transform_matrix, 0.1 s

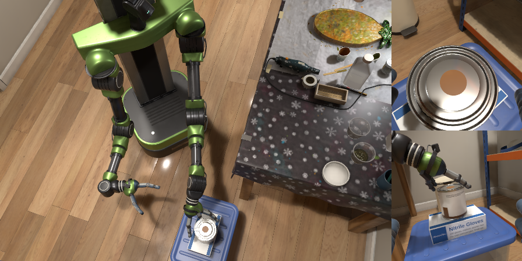R 585 -308 458, 86 51 -1, 51 -86 -5, 126, tips 0 -75 146, 12 74 147, -12 74 147. L 826 -128 436, 70 4 -71, 6 -100 0, 126, tips 0 75 145, 12 -74 146, -12 -74 147. Camera 1099 -182 2097, -41 14 -90, 45 89 -7
right matrix: 0.035 0.508 0.861 0.585 -0.039 -0.860 0.509 -0.308 0.999 -0.051 -0.010 0.458; gripper: 0.126; thumb: 0.000 -0.075 0.146; index: 0.012 0.074 0.147; middle: -0.012 0.074 0.147
left matrix: 0.707 0.060 0.705 0.826 0.040 -0.998 0.045 -0.128 0.706 -0.004 -0.708 0.436; gripper: 0.126; thumb: 0.000 0.075 0.145; index: 0.012 -0.074 0.146; middle: -0.012 -0.074 0.147

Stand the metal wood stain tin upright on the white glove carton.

right matrix: 0.035 0.507 0.861 0.585 -0.038 -0.860 0.508 -0.308 0.999 -0.050 -0.011 0.458
left matrix: 0.707 0.064 0.705 0.790 0.041 -0.998 0.049 -0.129 0.706 -0.006 -0.708 0.501
